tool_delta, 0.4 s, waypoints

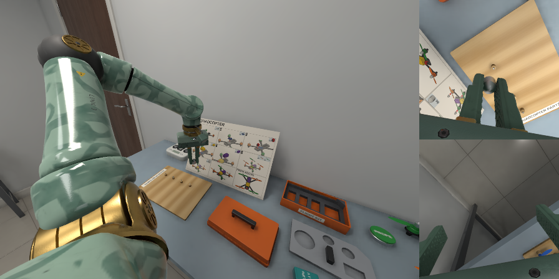R 440 366 -275, 0 100 0, -50 0 86, 110. L -64 326 471, 0 100 -1, -96 -1 -27, 15. Base. Head 60 26. Camera 503, 0 44 90, 100 0 0

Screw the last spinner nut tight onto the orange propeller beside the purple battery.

R500500500 L500500500500500500485 B540480426 E500500
